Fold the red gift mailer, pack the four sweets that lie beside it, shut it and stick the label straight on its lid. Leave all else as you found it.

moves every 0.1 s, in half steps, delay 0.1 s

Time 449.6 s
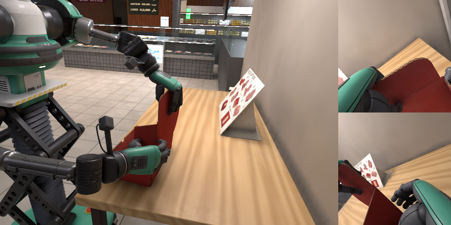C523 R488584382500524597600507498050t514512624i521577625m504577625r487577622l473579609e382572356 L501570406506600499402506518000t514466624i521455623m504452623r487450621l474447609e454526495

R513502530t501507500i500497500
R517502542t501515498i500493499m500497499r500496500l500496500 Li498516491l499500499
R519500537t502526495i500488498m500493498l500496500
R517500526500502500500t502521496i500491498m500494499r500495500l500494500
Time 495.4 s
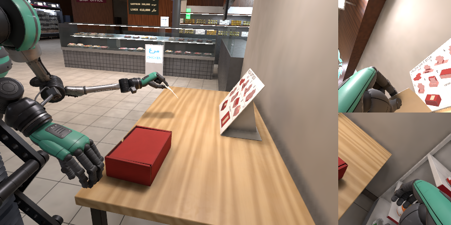C523 R453584344514599497597486483046t515516624i521577625m504577625r487578621l473580609e383556275 L496582524583550526452586485000t515458624i517448625m506455563r490457556l478458550e374573467

Lt503489495
hold
L499500494
L492500456500506500500
L482500409498514500500
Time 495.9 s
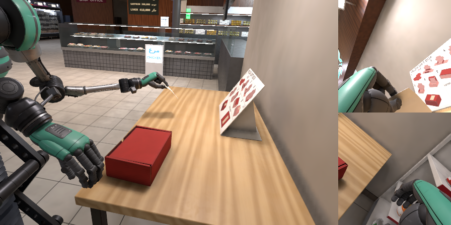C523 R453584344514599497597486483046t515516624i521577625m504577625r487578621l473580609e383556275 L496582524583550526452586485000t516458623i517448625m506455563r490457556l478458550e373573467

L476500386498516500500
L474500382498518500500e441508475
L477500380496518499500e445504478
L479500380496518499500
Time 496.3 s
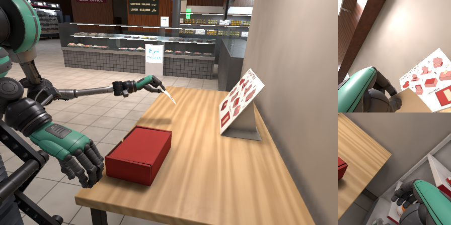C523 R453584344514599497597486483046t515516624i521577625m504577625r487578621l473580609e383556275 L492582502585550516451586489000t516458623i517448625m506455563r490457556l478458550e362576461

L478500382498518500500
L477502380498518500500
L477500380496518499500
L478500382496518499500e468498476
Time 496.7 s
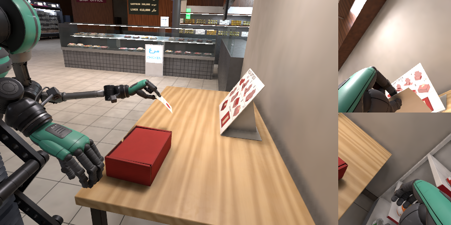C523 R453584344514599497597486483046t515516624i521577625m504577625r487578621l473580609e383556275 L487582476586551505450586493000t516458623i517448625m506455563r490457556l478458550e352577455

L478500382498520500500
R501500504500498500500t500502500i500498500m500498500r500498500l500499500 L476502382498520500500
R517502528500478498500t500505500i500496500m500495500r500495500l500496500 L476500382498518500500
R535502555502456498500i500496500 L478500382498518500500
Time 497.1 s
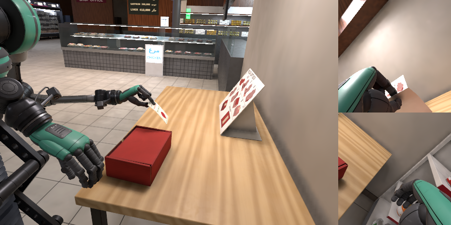C523 R453584344514599497598486483046t515516624i521577625m504577625r487578621l473580609e383556275 L482582450586550493449586498000t516458623i517448625m506455563r490457556l478458550e346576449

R544502571503444496500t500504500i500496500m500495500r500495500l500496500 L478500382496518499500
R545502575503440496500t500504500i500496500r500496500l500496500 L480504387496518501500e486498477
R545502575503440496500t500501500i500499500m500499500 L482514409498514502500e490498476
R548502574503442496500t500510498i500495499m500497499 L487528437498510500500e494500466
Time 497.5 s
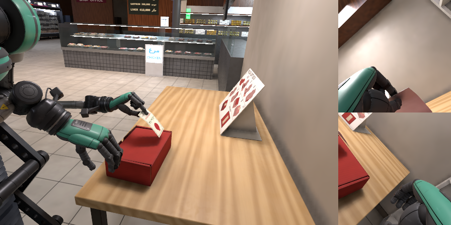C523 R461585358515599503597485519035t515521624i521572625m504571625r487572621l473574609e389555278 L478582425584550481449586503000t516458623i517448625m506455563r490457556l478458550e342576441

R547502576505442497500t500499500i500501500m501500500 L490538468498506500500
R547502576505440495500t500507499i500496500m500498500 L490542490500504500500e496498477
R545502575505440495500t500497501i500501501m500501501 L487538504e494498491
R546502573505440497500t500503500i500498500m500499500 L486532508e492496499
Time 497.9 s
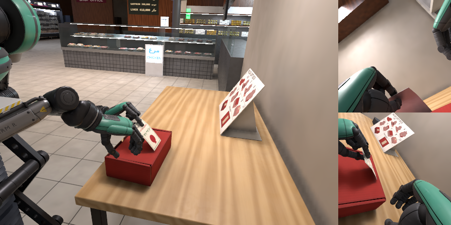C523 R471586374514598511580483558029t515526624i521570625m504569625r487570621l473573609e400553283 L475589416583550477450586505000t516458623i517448625m506455563r490457556l478458550e341576434

R548502574503442496500t500497501i500501500m500501500 L484528507e491496504
R548500572505444495500i500501500 L485524505e491496504
R530500548505464497500 L489516502e493498503
R511498520502486498500 Le497498504
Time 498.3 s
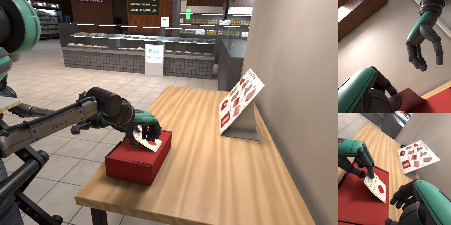C523 R481587389510598517549480585029t515525624i521569625m504570625r487570621l473573609e413547295 L472595417583550477450586505000t516458623i517448625m506455563r490457556l478458550e339575434

Rt500499500
hold
hold
hold
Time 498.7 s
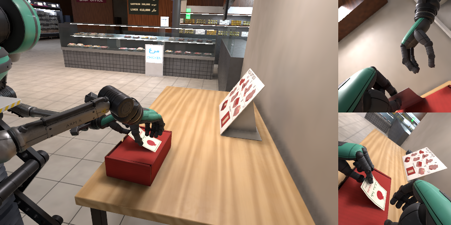C523 R482586392509598519543479588031t515524624i521570625m504570625r487570621l473573609e415546297 L471596417583550477450586505000t516458623i517448625m506455563r490457556l478458550e339575434

hold
R500502502
hold
hold
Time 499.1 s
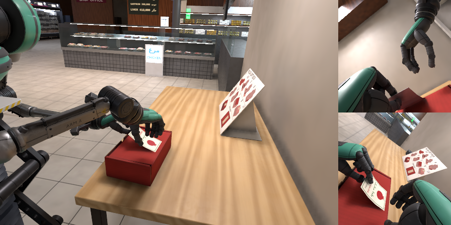C523 R483587392509598519543479588031t515524624i521570625m504570625r487570621l473573609e415546297 L471596417583550477450586505000t516458623i517448625m506455563r490457556l478458550e339575435

hold
L497500504
L495502507500498500500
L493502507e493498505
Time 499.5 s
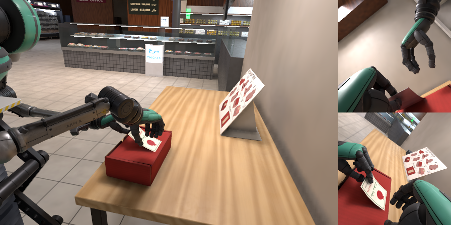C523 R483587392509598519543479588031t515524624i521570625m504570625r487570621l473573609e415547297 L471596418583550477450586505000t516458623i517448625m506455563r490457556l478458550e338575435

L493502507e494498509
L495508505e497500508
R500498500 L498512502e500500502
L498516500e502500502
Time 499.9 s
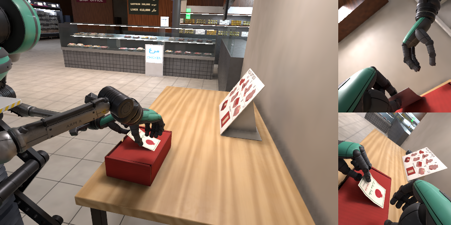C523 R483587392509598519543479588031t515524624i521570625m504570625r487570621l473573609e415547297 L470598419583550477449586505000t516458623i517448625m506455563r490457556l478458550e337574436

L498516502e502500502
L496516501e502500500
L496514501e500502498
L498508500e501500496
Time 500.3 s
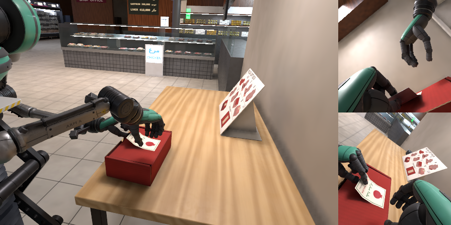C523 R483587392509598519543479588031t515524624i521570625m504570625r487570621l473573609e415547297 L469601419584550477450586505000t516458623i517448625m506455563r490457556l478458550e338574436

Le500500498
hold
hold
hold
